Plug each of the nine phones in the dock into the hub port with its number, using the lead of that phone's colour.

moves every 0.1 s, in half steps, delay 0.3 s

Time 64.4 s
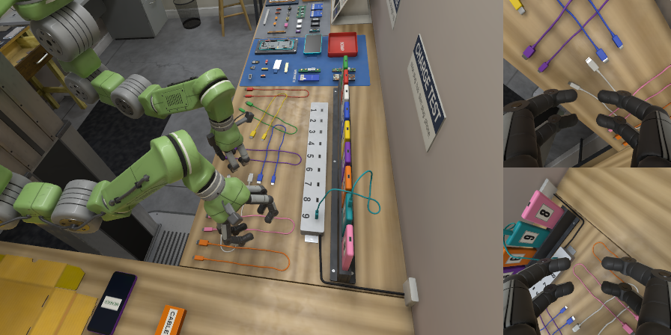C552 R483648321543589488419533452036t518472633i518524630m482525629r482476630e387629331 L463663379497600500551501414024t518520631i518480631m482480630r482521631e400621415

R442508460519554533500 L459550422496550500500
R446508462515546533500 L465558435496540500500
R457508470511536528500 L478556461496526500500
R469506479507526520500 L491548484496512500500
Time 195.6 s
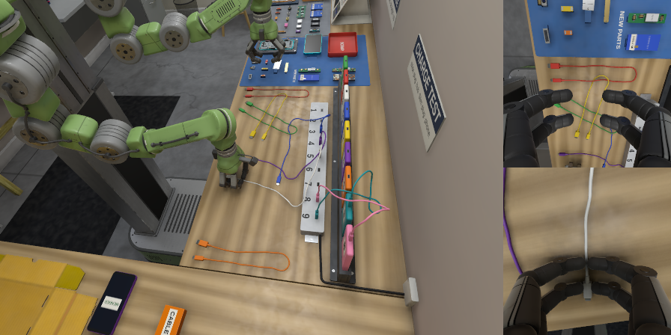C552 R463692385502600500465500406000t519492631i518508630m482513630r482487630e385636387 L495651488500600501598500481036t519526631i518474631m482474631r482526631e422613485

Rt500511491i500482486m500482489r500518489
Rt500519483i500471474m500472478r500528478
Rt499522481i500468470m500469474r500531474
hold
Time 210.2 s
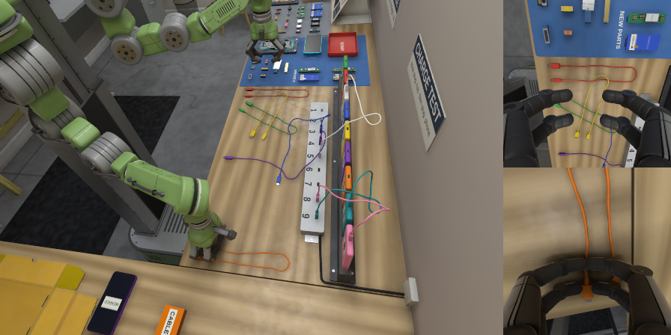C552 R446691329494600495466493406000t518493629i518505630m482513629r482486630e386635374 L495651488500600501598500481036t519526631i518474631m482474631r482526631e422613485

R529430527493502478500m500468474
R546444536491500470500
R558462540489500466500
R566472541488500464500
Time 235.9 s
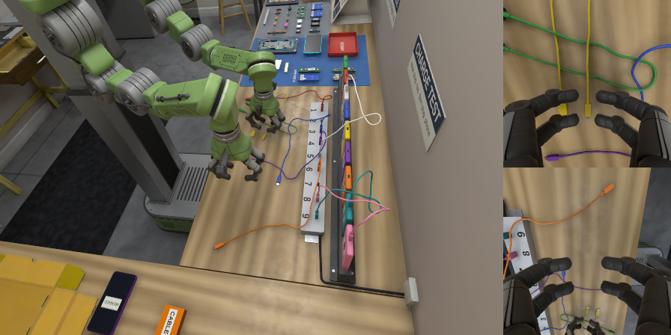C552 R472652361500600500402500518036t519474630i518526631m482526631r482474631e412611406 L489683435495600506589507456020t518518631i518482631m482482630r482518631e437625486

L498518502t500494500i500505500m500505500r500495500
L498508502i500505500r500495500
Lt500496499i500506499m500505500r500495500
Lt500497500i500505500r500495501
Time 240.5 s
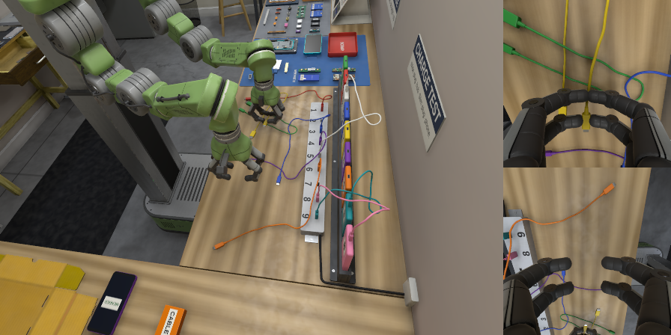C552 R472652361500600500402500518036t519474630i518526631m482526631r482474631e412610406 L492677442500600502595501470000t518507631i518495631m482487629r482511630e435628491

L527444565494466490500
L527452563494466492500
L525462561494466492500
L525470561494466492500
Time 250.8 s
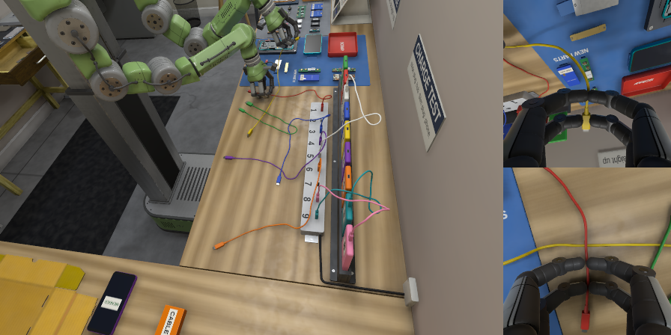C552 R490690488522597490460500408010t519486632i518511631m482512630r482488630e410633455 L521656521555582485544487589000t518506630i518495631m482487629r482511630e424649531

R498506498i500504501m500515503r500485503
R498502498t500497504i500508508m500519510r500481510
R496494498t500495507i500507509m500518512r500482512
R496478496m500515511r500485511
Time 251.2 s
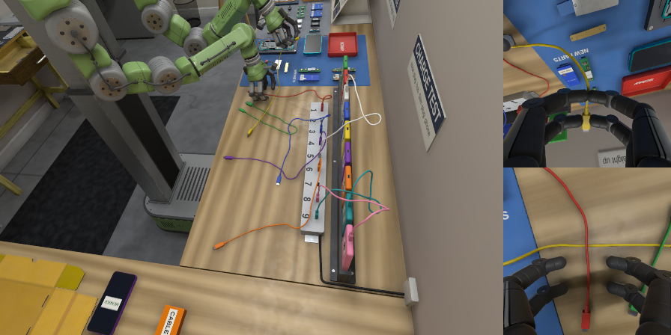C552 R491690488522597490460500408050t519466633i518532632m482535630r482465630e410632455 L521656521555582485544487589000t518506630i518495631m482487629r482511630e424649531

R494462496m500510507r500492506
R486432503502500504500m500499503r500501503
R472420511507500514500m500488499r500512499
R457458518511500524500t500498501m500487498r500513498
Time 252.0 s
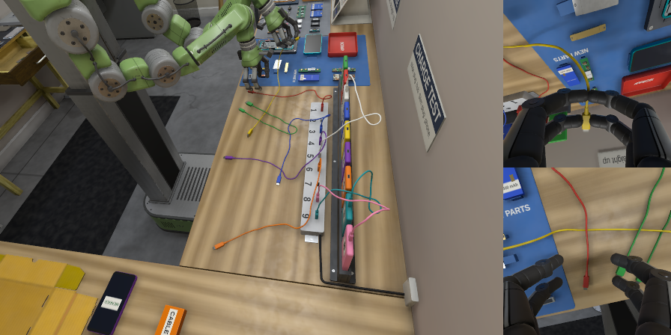C552 R485675490513599495460500408063t519461641i518540641m482545643r482455643e411626455 L522656521555582485544487589000t518506630i518495631m482487629r482511630e424649531

hold
hold
hold
hold
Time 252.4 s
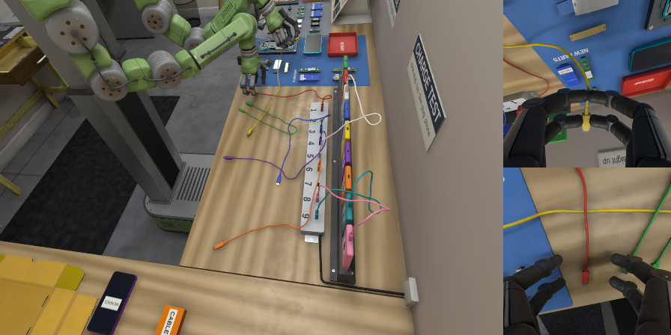C552 R480683492502600499460500408064t519460642i518540641m482540641r482460641e412628455 L522657521555582485544487589000t518506630i518495631m482487629r482511630e424649531

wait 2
Rt500502497i500497496m500497496r500503496
Rt500506492i500492489m500492489r500509489
Rt500512489i500489490m500488490r500512490
Ri500489494m500489494r500511494
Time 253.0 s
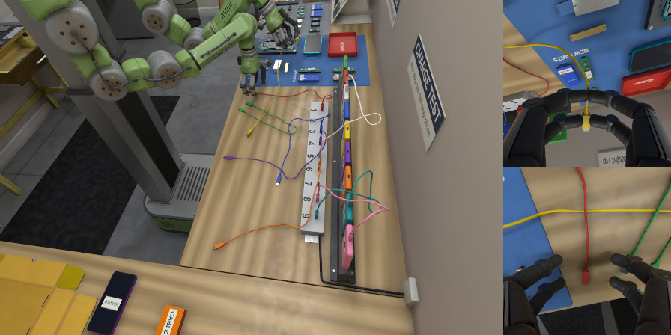C552 R480683492502600499460500408064t519460642i518540641m482540641r482460641e412628455 L522657521555582485544487589000t518506630i518495631m482487629r482511630e424649531

Ri500490498m500490498r500510498
Rt499503500i500494500m500495500r500505500
Rt499503500i500495500m500495500r500505500
Rt500506500i500495500m500495500r500505500
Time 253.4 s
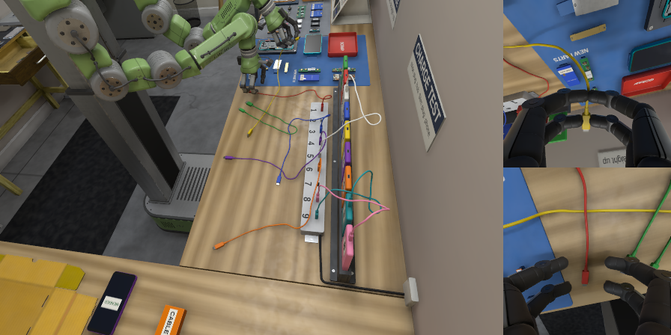C552 R480683492502600499460500408042t519471631i518528631m482528631r482472631e412628455 L522657521555582485544487589000t518506630i518495631m482487629r482511630e424649531

Rt500505500
Rt500504500
Rt500504500
Rt500500499i500498499m500498499r500502499
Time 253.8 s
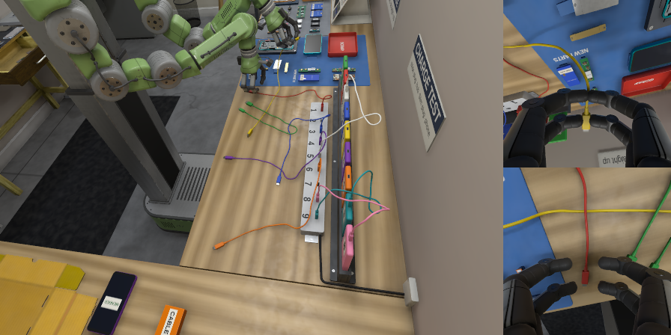C552 R480683492502600499460500408029t518475631i518521631m482521631r482479631e412628455 L522657521555582485544487589000t518506630i518495631m482487629r482511630e424649531

Rt500502499i500495498m500495498r500505498
Rt500500499i500499500m500499500r500501500
Rt500502501i500502501m500502501r500498501
Rt500501501
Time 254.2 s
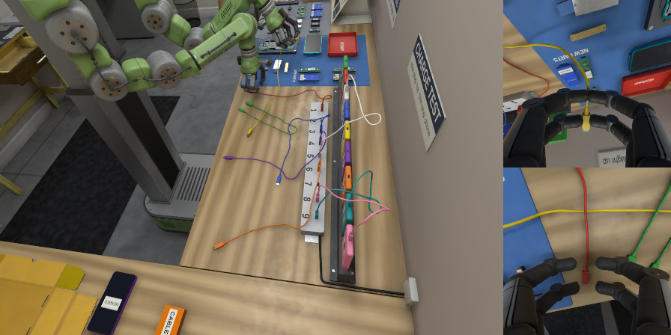C552 R480683492502600499460500408022t518480630i518518631m482518630r482482630e412628455 L522657521555582485544487589000t518506630i518495631m482487629r482511630e424649531

hold
hold
hold
hold
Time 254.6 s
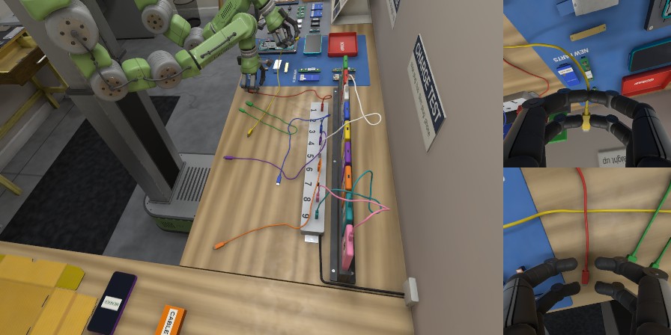C552 R480683492502600499460500408021t518481631i518518631m482518630r482482630e412628455 L522657521555582485544487589000t518506630i518495631m482487629r482511630e424649531

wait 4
R496498500500506500500
R496498500500512500500
R496498500500514500500
R496500500500512500500
R496500500500508500500
hold
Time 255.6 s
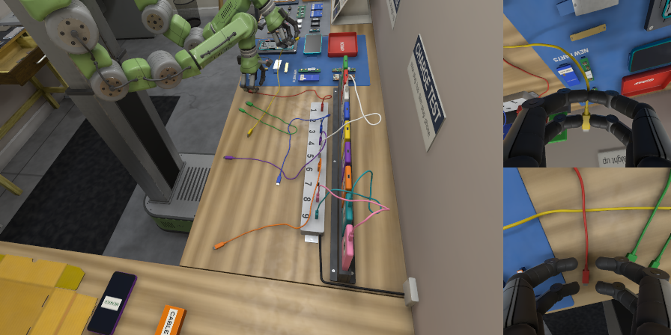C552 R480683493502600498456500410021t518481631i518518631m482519631r482482630e412628456 L522657521555582485544487589000t518506630i518495631m482487629r482511630e424649531

hold
R498518500502500498500
R498536500
R498540498
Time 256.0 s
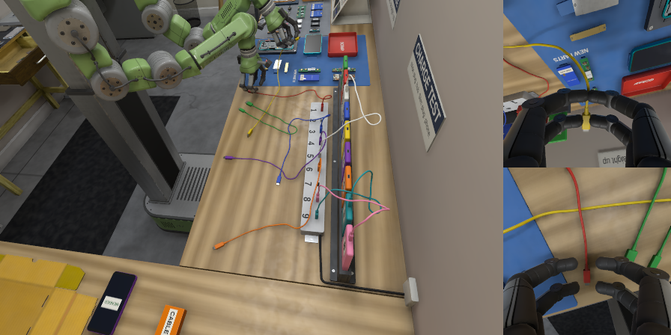C552 R480683493502600498451499413021t518481631i518518631m482519631r482482630e412628456 L522657522555582485544487589000t518506630i518495631m482487629r482511630e424649531

R498530498t500504500i500497500m500497500r500503500
R498520498t500506500i500495500m500495500r500505500
Ri500495500m500495500r500505500
R496504498t500504500i500495500m500495500r500505500
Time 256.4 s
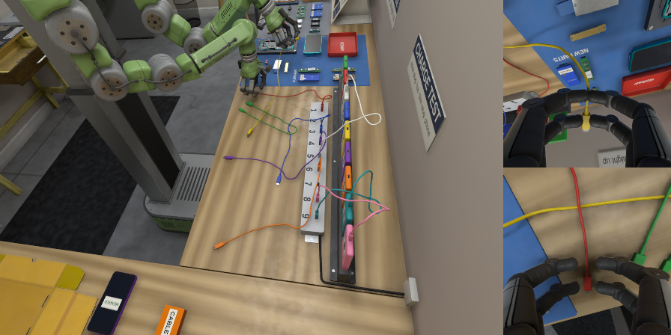C552 R480689493503600499451500413021t518481631i518518631m482519631r482482630e411631455 L522657521555582485544487589000t518506630i518495631m482487629r482511630e424649531

Rt500503500i500495500m500496501r500505501
Rt500503500i500495500m500496501r500502501
Rt500503500i500495500m500501500r500499500
Rt500504500i500495500m500501500
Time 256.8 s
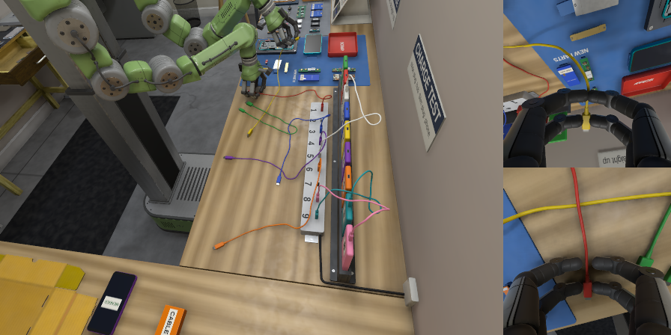C552 R480691493503600499451500413011t518487631i518514631m482514630r482486630e411632455 L521656521555582485544487589000t518506630i518495631m482487629r482511630e424649531

Rt500504500i500495500
Rt500504500i500495500
Rt500504499i500494499
Rt500504496i500492495m500494497r500506497
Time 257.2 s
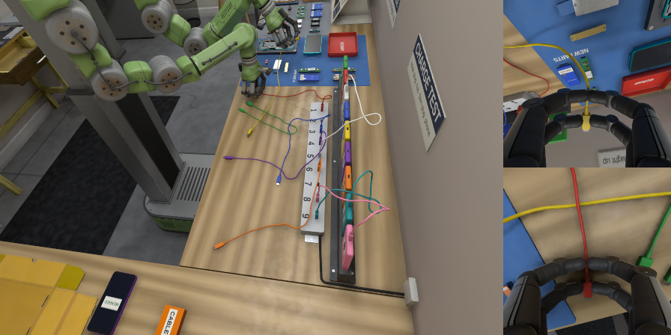C552 R480691493503600499451501413000t518491631i518508631m482513630r482487630e411632455 L522657521555582485544487589000t518506630i518495631m482487629r482511630e424649531

Rt500513490i500480485m500481488r500520488
Rt500520482i500470472m500471477r500529477
Rt500522481i500468469m500470474r500531474
Ri500470471
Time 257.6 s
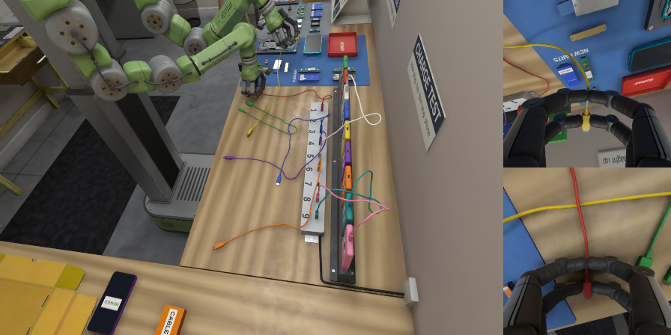C552 R480691493503600499451501413000t518493631i518507632m482513630r482487630e411632455 L521656521555582485544487589000t518506630i518495631m482487629r482511630e424649531

Rt500520483i500470472m500469475
hold
hold
hold
hold
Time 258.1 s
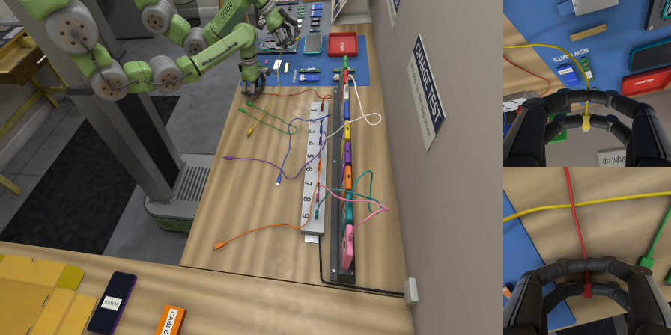C552 R480692493503600499451501413000t518495629i518505630m482512629r482488629e411632455 L522657521555582485544487589000t518506630i518495631m482487629r482511630e424649531

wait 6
R498478498
R502452496500500498500
R516428489497496488500m500469474
R529422481493494480500
R541430474489492472500
R549444472487490469500
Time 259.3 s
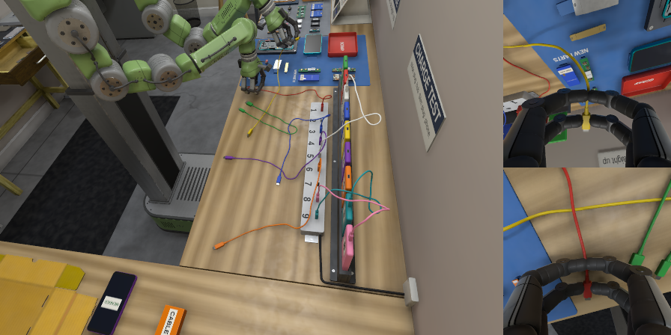C552 R480685493504600499451501413000t518495629i518505630m482512629r482488629e411630455 L522657522555582485544487589000t518506630i518495631m482487629r482511630e424649531

R553452470487488467500
R553454468487490467500
R553452468487490467500
R551452470487488467500
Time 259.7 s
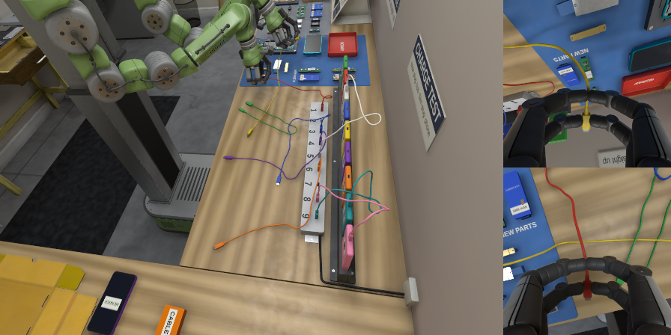C552 R491672487525597493458504409000t518495629i518505629m482512629r482488629e410628455 L521656521555582485544487589000t518506630i518495631m482487629r482511630e424649531

R553454470486488465500
R553454468486490465500
R553454468486490465500
R553456468486490465500
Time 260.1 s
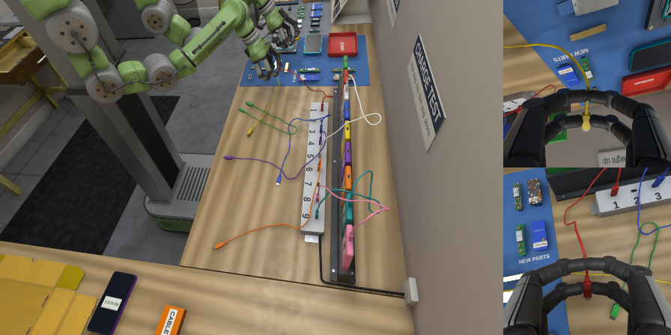C552 R503662481548587487467504406000t518495629i518505630m482512629r482488629e408629453 L522657521555582485544487589000t518506630i518495631m482487629r482511630e424649531

R555454466486490465500
R555452466488490464500
R557450466488492462500
R561448465488494462500
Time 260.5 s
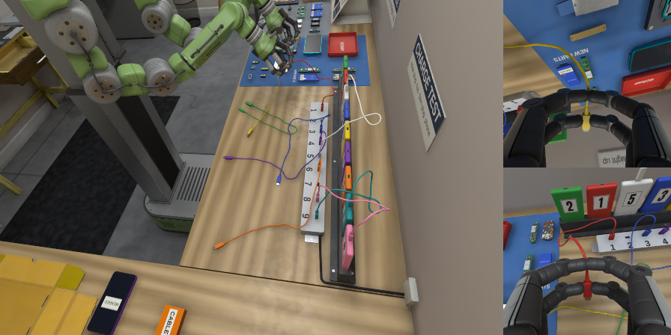C552 R516652474569570484475503403000t518495629i518505630m482512629r482488629e407631451 L522657521555582485544487589000t518506630i518495631m482487629r482511630e424649531

R562446463490496462500
R564446461490496462500t501521482
R566444461492498462500
R566446461492500462500
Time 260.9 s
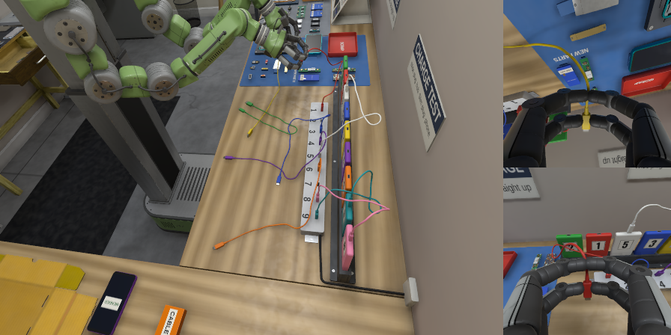C552 R530640467586549483480500402000t518494630i518505630m482512629r482488629e408634449 L522656521555582485544487589000t518506630i518495631m482487629r482511630e424649531

R568458461492500460500
R570478461492500462500i500469470
R569518469495500466500
R561552475495500472500
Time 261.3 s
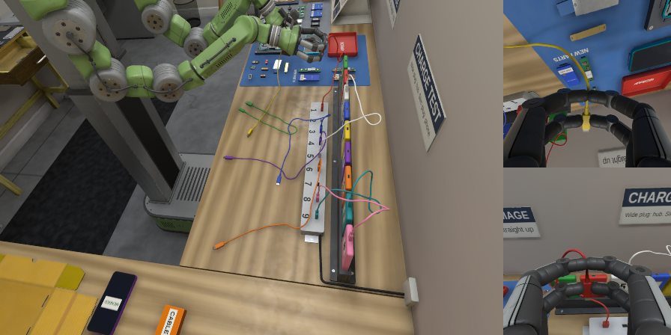C552 R543630460595527482481500402000t518494630i518505630m482512629r482488629e413635448 L522656521555582485544487589000t518506630i518495631m482487629r482511630e424649531

R541562486497498480500
R522548495499498488500
R508528498
hold
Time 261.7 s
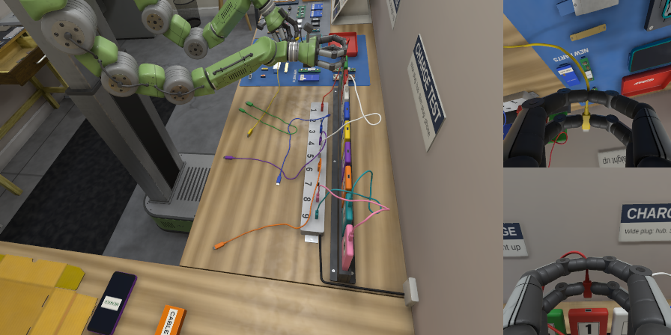C552 R558631454598503481481499402000t518494630i518505630m482512629r482488629e421637446 L522657521555582485544487589000t518506630i518495631m482487629r482511630e424649531

hold
hold
hold
hold
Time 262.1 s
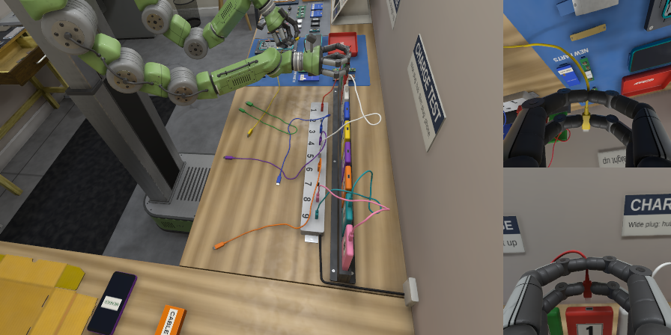C552 R561638453598497482482500402000t518494630i518505630m482512629r482488629e424639446 L521656521555582485544487589000t518506630i518495631m482487629r482511630e424649531

R494502498
R490506498500500502500
R488508499
R490506498
R496504498
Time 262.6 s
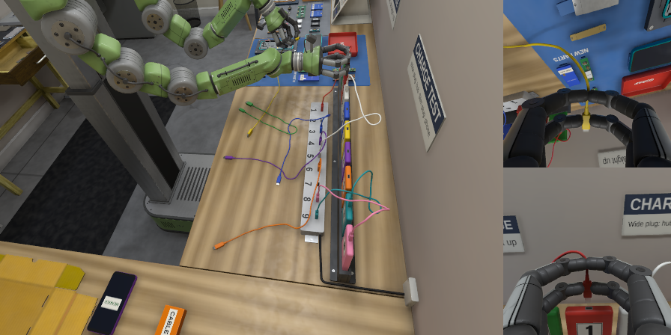C552 R561638453598497482482500402000t518494630i518505630m482512629r482488629e424639446 L522657521555582485544487589000t518506630i518495631m482487629r482511630e424649531

R500504498
R502504498
R502504498
R502504498
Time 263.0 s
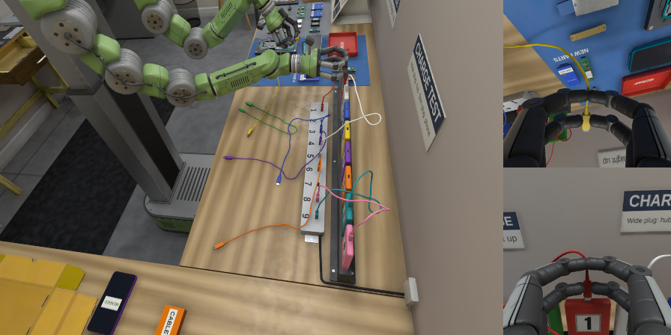C552 R559640453598498482482500402000t518494630i518505630m482512629r482488629e423640446 L521656521555582485544487589000t518506630i518495631m482487629r482511630e424649531

R500504498
R498510498
R496514498
R496520498
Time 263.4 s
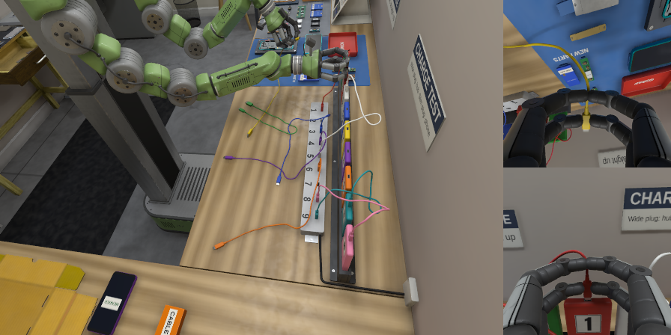C552 R560641453598498482482500402000t518494630i518505630m482512630r482488629e424640446 L522657521555582485544487589000t518506630i518495631m482487629r482511630e424649531

R496524498
R498530498
R498528498
hold
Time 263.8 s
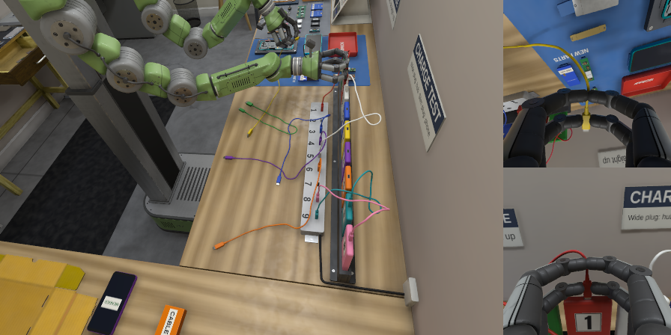C552 R560642453598498482482500402000t518494630i518505630m482512630r482488629e424640446 L521656521555582485544487589000t518506630i518495631m482487629r482511630e424649531

hold
hold
R496518498i500469471m500469474r500531475
R494510498t500513488i500478481m500476483r500523483
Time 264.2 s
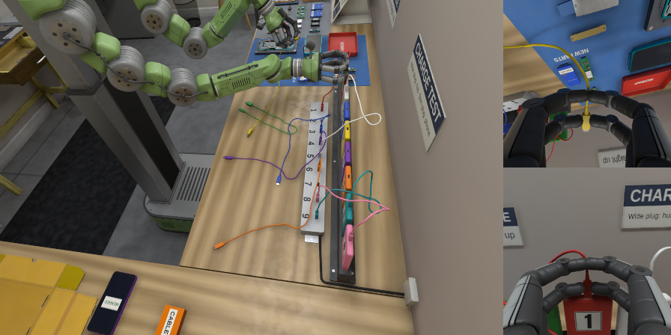C552 R560643453598497482482500402000t518494630i518505630m482512630r482488629e424640446 L521656521555582485544487589000t518506630i518495631m482487629r482511630e424649531

R494504498t500498497i500498494m500494495r500506495
R496500498t500496500i500505499m500498500r500502500
R496498498t501490501i500513501m500505501r500495501
R492496498t501483502i500519502m500512502r500488502
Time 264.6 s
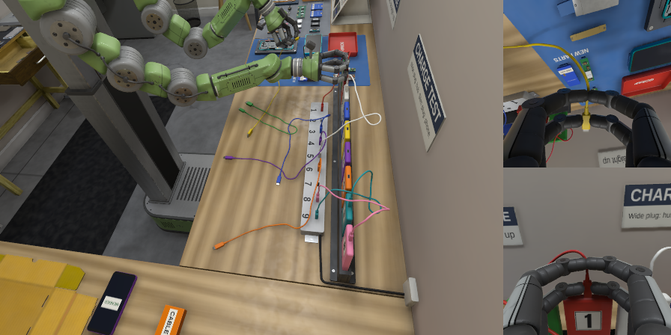C552 R560643453598498482482500402000t518494630i518505630m482512630r482488630e424640446 L521656521555582485544487589000t518506630i518495631m482487629r482511630e424649531

R480490501t500482501i500519501m500520500r500481500
R464486506t500484502i500518503m500519502r500481502
R450488508500500504500t500487507i500517510m500517509r500483509
R442488509502500508500t500489510i500512510m500511510r500489510
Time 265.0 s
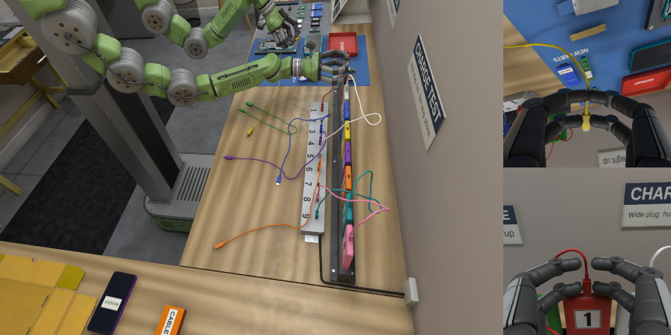C552 R560644453598499482482500402011t518486630i518513630m482514630r482486630e423640446 L522657521555582485544487589000t518506630i518495631m482487629r482511630e424649531

R444490508505502518500
R448494508505502528500i500502502
R452494508508500536500
R454498510508500538500
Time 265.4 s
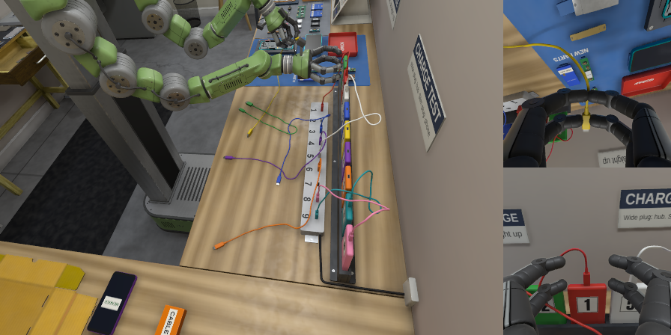C552 R551641455598502482482500402059t519463638i518538639m482539639r482461639e415643445 L522656521555582485544487589000t518506630i518495631m482487629r482511630e424649531

R456500510508500540500
R454504510510502540500
R450508510512506538500
R448514512512510536500
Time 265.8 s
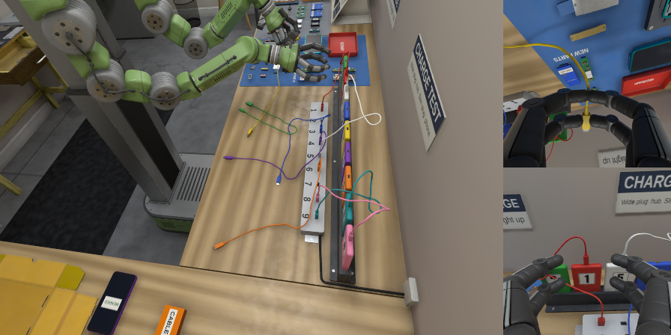C552 R542641456596522482481501402063t518461641i518540641m482540641r482460641e409640445 L522656521555582485544487589000t518506630i518495631m482487629r482511630e424649531

R448518512514512535500
R448522512515514533500t500502497i500497496m500497496r500503496
R446526512515516533500t500506493i500491490m500491490r500509490
R446530512515518533500t500511490i500488490m500488490r500512490
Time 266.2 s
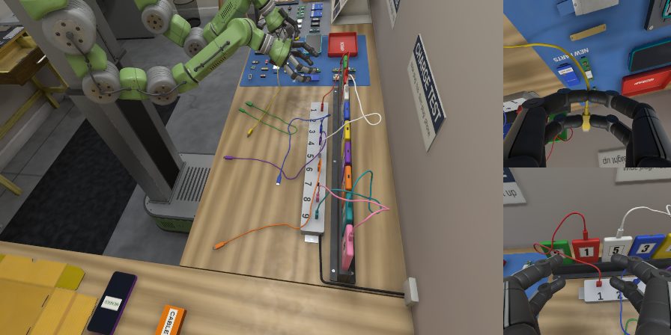C552 R530644459584551482478502403064t518460641i518540641m482540641r482460641e408635446 L522656521555582485544487589000t518506630i518495631m482487629r482511630e424649531

R446530512515520533500i500489494m500489494r500511494
R446528510515518533500t500506496i500490498m500490498r500509498
R446528510515518531500t500503499i500495500m500494500
R446530510515518531500t500503500i500495500m500495500r500505500
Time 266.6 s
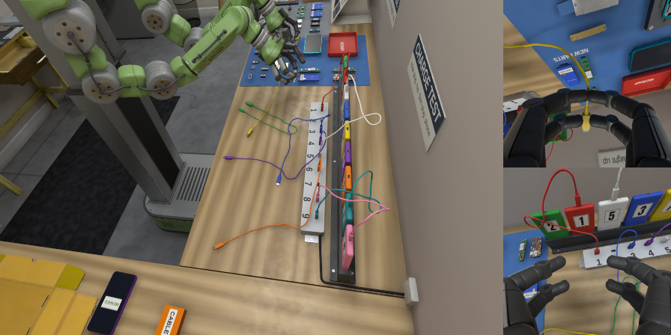C552 R520649462569570481469506405052t518465636i518533634m482533635r482467634e409631448 L522657521555582485544487589000t518506630i518495631m482487629r482511630e424649531

R444532512515518533500t500506500
R442532513515518533500t500505499i500496498m500496498r500504498
R440534513515518533500t500511495i500486492m500485492r500514492
R436536513515518533500t500502500i500500501m500499500r500500501
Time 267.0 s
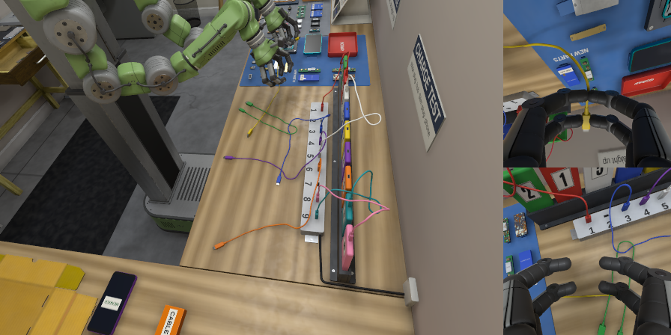C552 R507657465546587483454507412033t519474631i518523631m482522631r482478631e410628449 L522657521555582485544487589000t518506630i518495631m482487629r482511630e424649531

R433540515515518533500t500504499i500493498m500493498r500507498
R431544517515516531500t500497503i500507504m500507504r500493504
R433552515515516529500
R438560513513516529500t500497501
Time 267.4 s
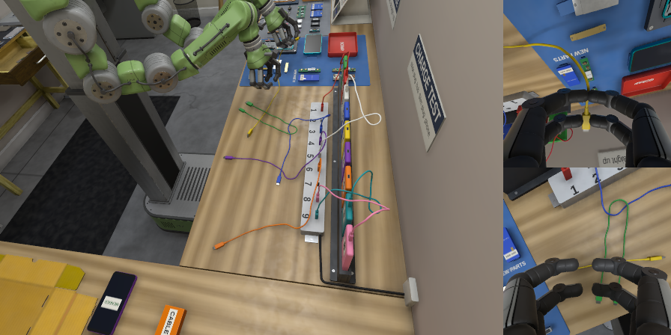C552 R496664468525596488443505418015t519483628i518514627m482513627r482486627e410626448 L522657521555582485544487589000t518506630i518495631m482487629r482511630e424649531

R460560508511510522500
R484550503507506512500
R496528500m500501500
hold
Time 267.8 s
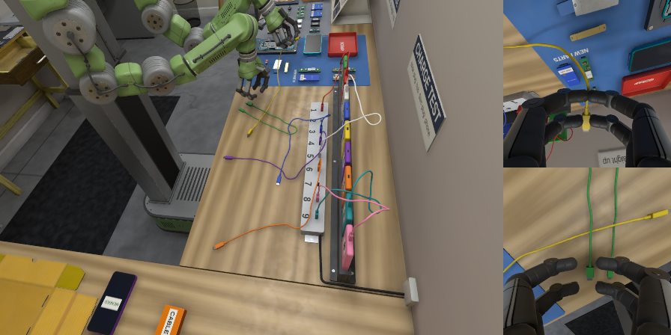C552 R479676472499600498432498427023t519480631i518519631m482519631r482481631e408628447 L521656521555582485544487589000t518506630i518495631m482487629r482511630e424649531

hold
hold
R498500498
R498500498
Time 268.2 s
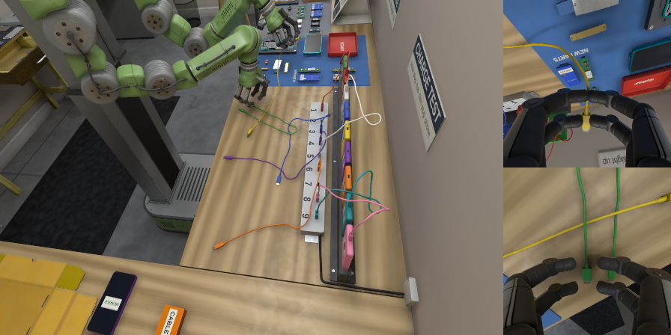C552 R477683473494600501430496429025t519480630i518520631m482520631r482480631e409630446 L522657521555582485544487589000t518506630i518495631m482487629r482511630e424649531

R498502498
R498518498
R498538498500500502500
R498540496
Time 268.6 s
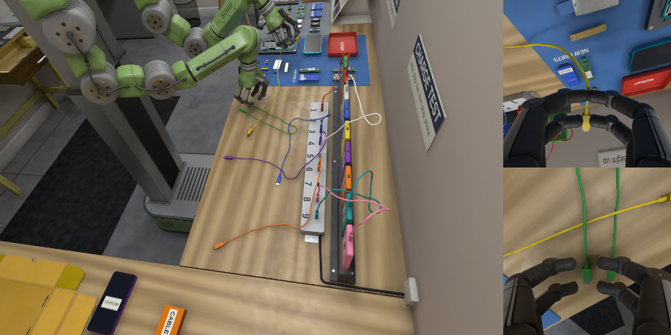C552 R477683472494600501430496429025t519480630i518520631m482520631r482480631e408631446 L522656521555582485544487589000t518506630i518495631m482487629r482511630e424649531

R498532498t500503500i500497500m500497500r500503500
R498520498t500505500i500495500m500495500r500505500
R498510500i500495500m500495500r500505500
Rt500503501i500495500m500495500r500505500
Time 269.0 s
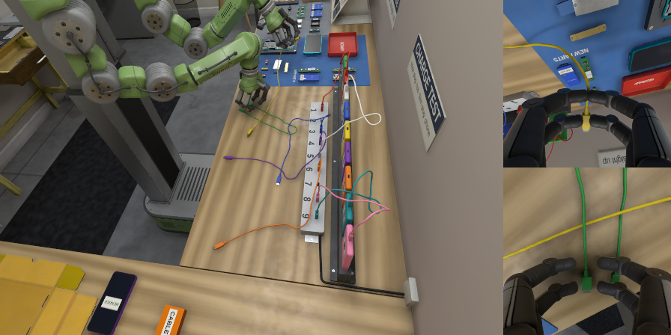C552 R477690472493600501430495429025t519480630i518520631m482520631r482480631e409633446 L522657521555582485544487589000t518506630i518495631m482487629r482511630e424649531

Ri500495501m500495500r500505500
Ri500496501m500499500r500501500
Rt500502501i500495500
Rt500503501i500495500m500500499
